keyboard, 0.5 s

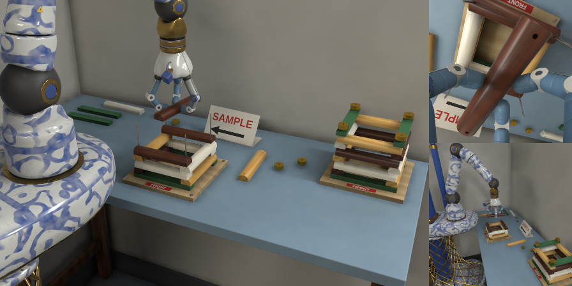R -96 482 1111, 0 100 1, -82 -1 57, 32, tips 0 -27 133, 18 13 132, -18 13 132. Base. Camera 1463, 0 46 89, 100 0 0

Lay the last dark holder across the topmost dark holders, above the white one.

> d11 s29 q7 x15
